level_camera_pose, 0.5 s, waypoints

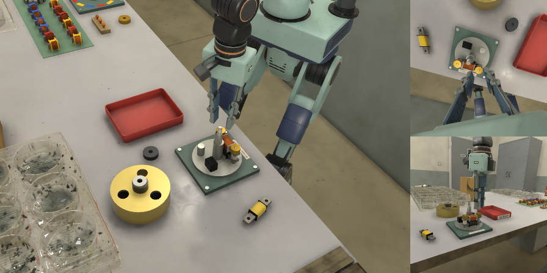R 75 642 705, 0 100 0, -89 0 46, 29. Base. Camera 755, 4 71 70, 100 -5 0
R519660426500600500411500546029 B500500500

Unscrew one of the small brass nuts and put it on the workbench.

R519667426500600500411500546029
